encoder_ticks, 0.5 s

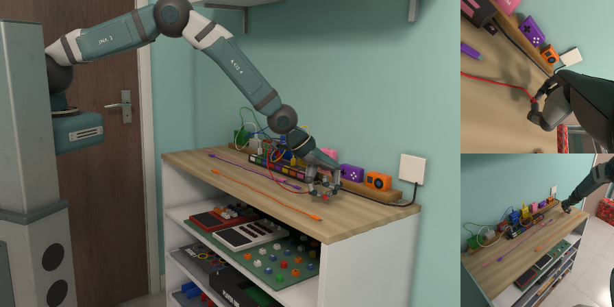R joints 69 61 77 2 -22, 309 -651 20, -18 -15 -97, 61 -79 0, 2, tips 18 33 107, 19 56 108, 7 45 64. Torso joints 712. Base. Camera -671 -816 376, 89 39 -24, 41 -91 1
2835,2743,2929,2073,1802,2,18,33,107,19,56,108,7,45,64,712,0,0,2048

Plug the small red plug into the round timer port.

2835,2742,2930,2074,1802,0,18,36,105,19,52,106,7,45,64,712,0,0,2048
